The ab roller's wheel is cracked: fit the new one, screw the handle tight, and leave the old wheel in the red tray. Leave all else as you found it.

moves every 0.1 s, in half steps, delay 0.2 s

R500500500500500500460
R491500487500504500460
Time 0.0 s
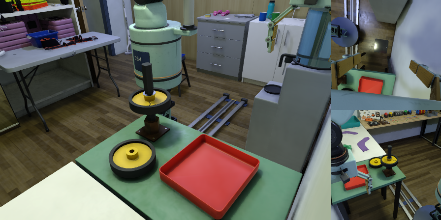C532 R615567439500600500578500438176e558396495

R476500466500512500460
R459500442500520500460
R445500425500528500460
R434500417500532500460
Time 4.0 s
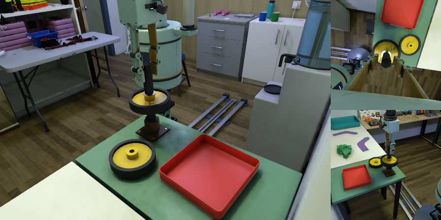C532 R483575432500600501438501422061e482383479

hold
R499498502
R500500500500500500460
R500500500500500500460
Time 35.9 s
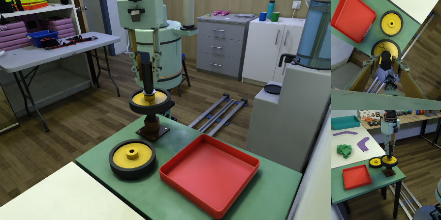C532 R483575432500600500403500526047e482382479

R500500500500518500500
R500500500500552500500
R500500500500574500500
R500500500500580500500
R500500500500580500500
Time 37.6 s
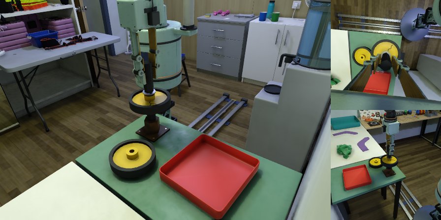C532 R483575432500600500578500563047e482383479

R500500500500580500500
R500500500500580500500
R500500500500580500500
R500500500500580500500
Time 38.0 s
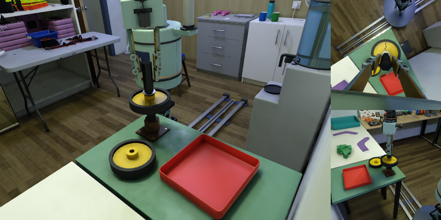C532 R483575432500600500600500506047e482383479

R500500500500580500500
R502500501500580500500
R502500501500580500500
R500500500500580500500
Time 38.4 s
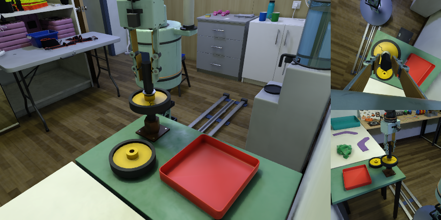C532 R483575432500600500585500447047e482383479

R498500499500580500500
R500500500500580500500
R500500500500580500500
R500500500500580500500
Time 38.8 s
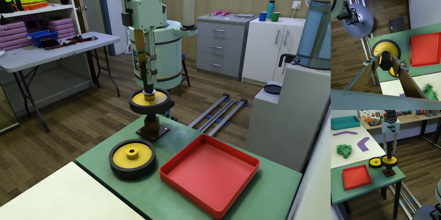C532 R483575432500600500538500408047e482383479

R500500500500580500500
R500500500500580500500
R500500500500580500500
R500500500500580500500
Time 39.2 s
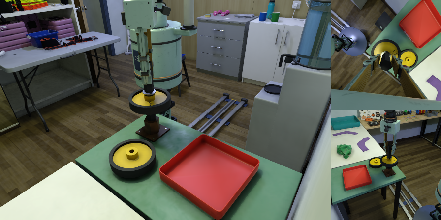C532 R483575432500600500485500401047e482383479

R500500500500578500500
R500500500500556500500
hold
hold
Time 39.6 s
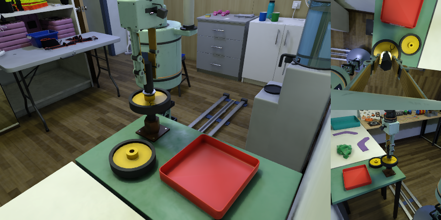C532 R483575432500600500430500428047e482383479

R500500500500500500460
R500500500500500500460
R500500500500500500460
R500500500500500500460
R500500500500500500490
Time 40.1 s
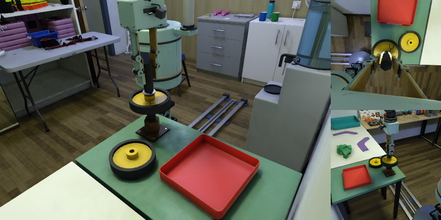C532 R483575432500600500429500430038e482383479

R500500500500498500490
R500500500500498500490
R500500500500476500500
R500500500500444500500
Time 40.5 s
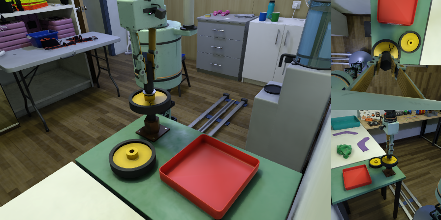C532 R483575432500600500429500429030e482383479

R500500500500426500500
R500500500500422500500
R500500500500420500500
R502500501500420500500
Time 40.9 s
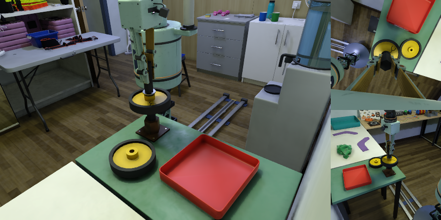C532 R483575432500600500458500409030e482383479

R502500501500422500500
R500500500500422500500
R499500502501422498500
R499500502501422498500
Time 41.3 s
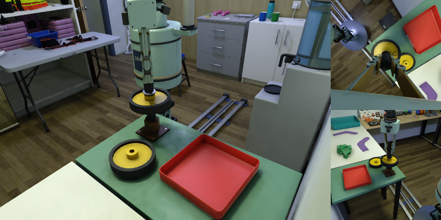C532 R483575432499600500518500402030e483383479

R502500501500422500500
R502500501500422500500
R500500500501420498500
R499500502501420498500
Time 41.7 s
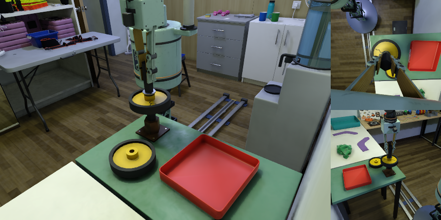C532 R483575432499600500571500429030e483382479

R501500503501422498500
R502500501500422500500
R500500500501422498500
R500500500501422498500
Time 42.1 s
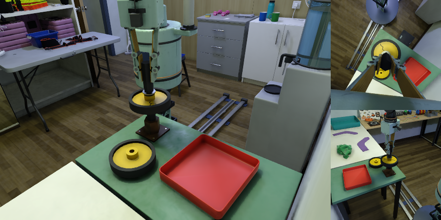C532 R483575432500600500598500482030e482382479

R501500503501420498500
R501500503500422500500
R501500503502422501500
R500500500503422499500
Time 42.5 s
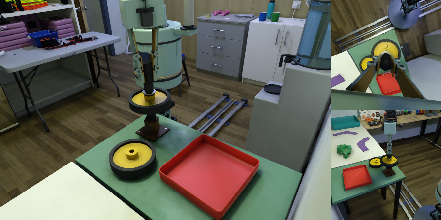C532 R483575432500600499587501549030e482382480

R500500500503420499500
R499500502502422501500
R501500503500422500500
R499500502502420501500
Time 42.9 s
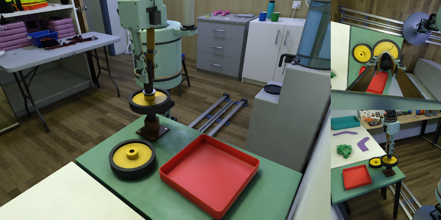C532 R483575432500600500544500590030e482382480

R500500500502420501500
R500500500502422501500
R499500502502422501500
R499500502502422501500
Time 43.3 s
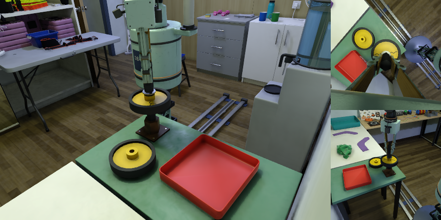C532 R483575432500600500492501600030e482382480

R500500500502422501500
R500494500500438500500
R500486500500472500500
R500480500
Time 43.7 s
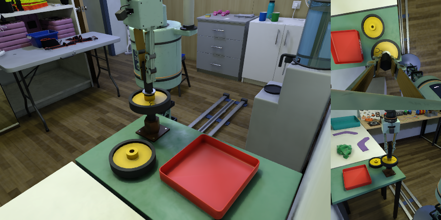C532 R483575432500600500437500578030e482382479

R500480500500500500500
R500484500
hold
hold
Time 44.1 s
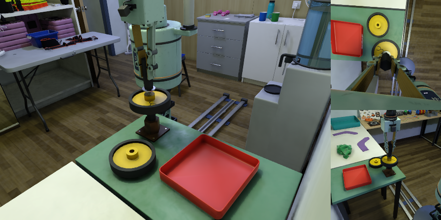C532 R483571432500600500427500569030e482380483

hold
R500498500
R504498497
R520498490
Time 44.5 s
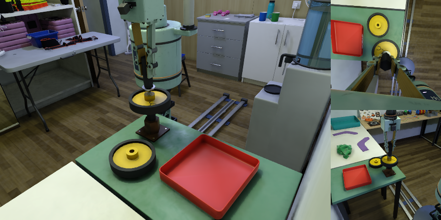C532 R483571432500600500428500569030e482380484

R543498481
R567498472
R584498465
R592498460
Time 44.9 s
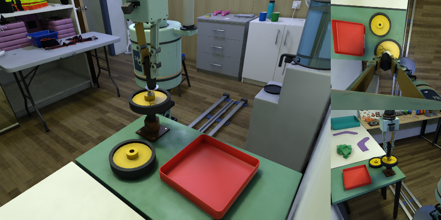C532 R490570429500600500428500569030e488381482

R592502462
R586518464
R576540468
R552570476
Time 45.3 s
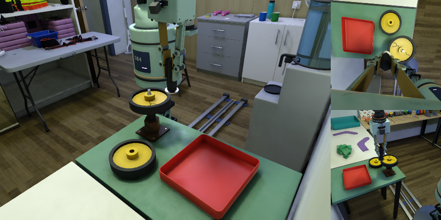C532 R509570421498600501428498569030e500385478

R528590489
R509598495
R500598500
R497600501
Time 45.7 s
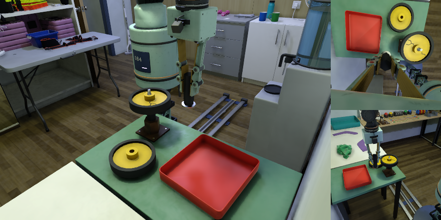C532 R519584416499600501427498569030e507394467

R497598501
R497588501
R497574501
R497554501
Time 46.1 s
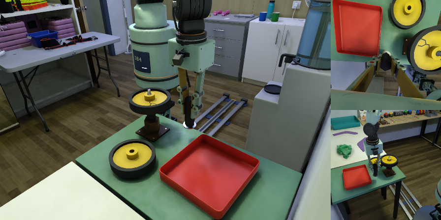C532 R519608416500600501428499569030e511413449

R497534501
R499522502
R500516500
R500510500
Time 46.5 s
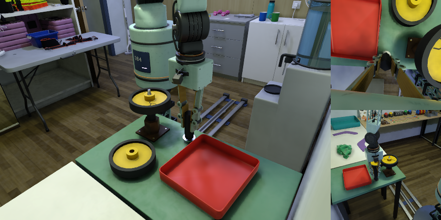C532 R519619416500600500428500569030e512420444

hold
hold
hold
R500502500500500500530
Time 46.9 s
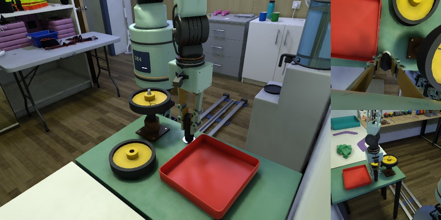C532 R519621416500600500428500569030e512421443

hold
hold
R500500500
hold
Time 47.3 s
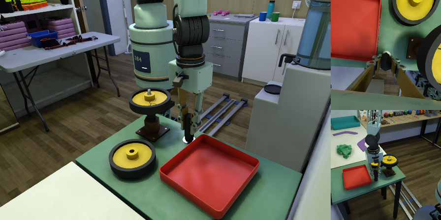C532 R519621416500600500428500569044e512421443

hold
R500496500
R500476500
R500450500
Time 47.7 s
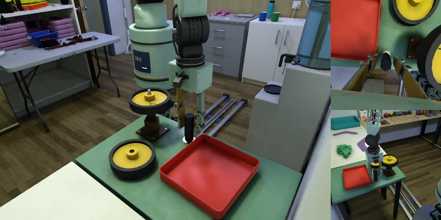C532 R519621416500600500428500569061e512421443

R499424502
R500406500
R499398502
R495398502
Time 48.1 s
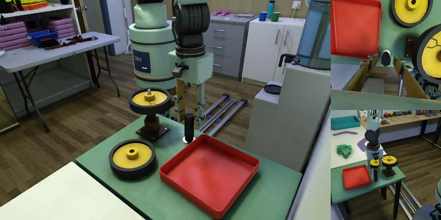C532 R519608416500600499428501569061e510408453

R478406509
R456416519
R432444530
R416472535
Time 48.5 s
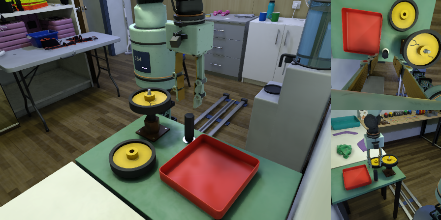C532 R515586418500600499427501569061e503393468

R406492539
R405500541
R409518541
R422534533
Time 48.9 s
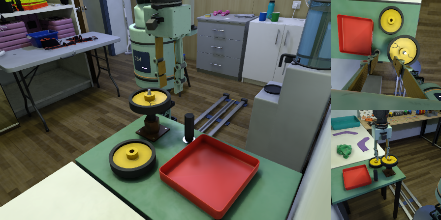C532 R500580425501600499427501569061e493388473

R450546520
R479552512
R496544503
R499530502
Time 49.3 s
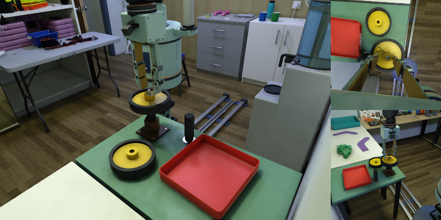C532 R483588432502600499428502569061e482392467

R499512502
R500504500
hold
hold
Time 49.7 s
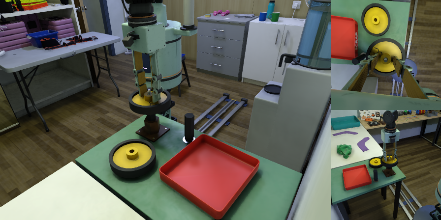C532 R483593432500600500428500569061e482395463

R500500500500500500460
R500500500500500500460
R500500500500500500460
hold
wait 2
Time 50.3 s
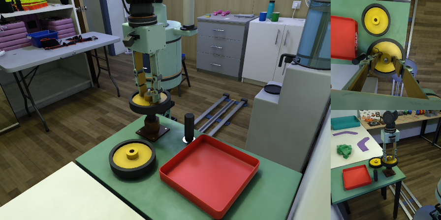C532 R483593432500600500427500569061e483395463

R500500500500500500460
R500500500500500500460
hold
hold
